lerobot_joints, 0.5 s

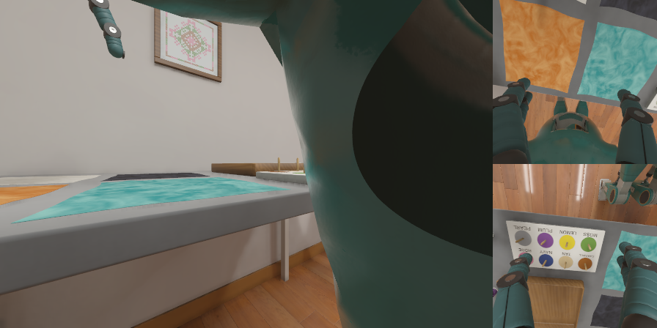R joints -63 88 136 117 -53 115 122, 280 -423 167, 0 0 -100, 0 100 0, 126, tips 0 -75 146, 12 74 147, -12 74 147. L joints 159 45 -77 86 -56 105 -9, 440 -7 201, 0 0 -100, 0 -100 0, 126, tips 0 75 145, 12 -74 147, -12 -74 147. Torso joints 240. Base. Head -43 0. Camera 150 -61 37, 74 -68 0, -68 -74 0
{"right_j1.pos": -63.0, "right_j2.pos": 87.7, "right_j3.pos": 135.8, "right_j4.pos": 117.4, "right_j5.pos": -53.4, "right_j6.pos": 115.2, "right_j7.pos": 122.3, "right_grip.pos": 100, "right_thumb_x.pos": 0.0, "right_thumb_y.pos": -74.9, "right_thumb_z.pos": 145.6, "right_index_x.pos": 11.5, "right_index_y.pos": 73.6, "right_index_z.pos": 146.7, "right_middle_x.pos": -11.5, "right_middle_y.pos": 73.6, "right_middle_z.pos": 146.7, "left_j1.pos": 159.1, "left_j2.pos": 45.4, "left_j3.pos": -76.7, "left_j4.pos": 86.3, "left_j5.pos": -55.5, "left_j6.pos": 104.8, "left_j7.pos": -8.7, "left_grip.pos": 100, "left_thumb_x.pos": 0.0, "left_thumb_y.pos": 75.1, "left_thumb_z.pos": 145.4, "left_index_x.pos": 11.5, "left_index_y.pos": -74.0, "left_index_z.pos": 146.6, "left_middle_x.pos": -11.5, "left_middle_y.pos": -74.0, "left_middle_z.pos": 146.6, "t1.pos": 239.7, "forward.pos": 0.0, "left.pos": 0.0, "turn_left.pos": 0.0, "pan.pos": -42.6, "tilt.pos": 0.0}

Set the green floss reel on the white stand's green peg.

{"right_j1.pos": -63.0, "right_j2.pos": 87.7, "right_j3.pos": 135.9, "right_j4.pos": 117.4, "right_j5.pos": -53.4, "right_j6.pos": 115.2, "right_j7.pos": 122.4, "right_grip.pos": 100, "right_thumb_x.pos": 0.0, "right_thumb_y.pos": -74.9, "right_thumb_z.pos": 145.6, "right_index_x.pos": 11.5, "right_index_y.pos": 73.6, "right_index_z.pos": 146.8, "right_middle_x.pos": -11.5, "right_middle_y.pos": 73.6, "right_middle_z.pos": 146.8, "left_j1.pos": 159.1, "left_j2.pos": 45.5, "left_j3.pos": -76.7, "left_j4.pos": 86.4, "left_j5.pos": -55.5, "left_j6.pos": 104.8, "left_j7.pos": -8.8, "left_grip.pos": 100, "left_thumb_x.pos": 0.0, "left_thumb_y.pos": 75.1, "left_thumb_z.pos": 145.4, "left_index_x.pos": 11.5, "left_index_y.pos": -74.0, "left_index_z.pos": 146.6, "left_middle_x.pos": -11.5, "left_middle_y.pos": -74.0, "left_middle_z.pos": 146.6, "t1.pos": 239.7, "forward.pos": -10.6, "left.pos": -87.4, "turn_left.pos": 0.9, "pan.pos": -42.6, "tilt.pos": 0.0}
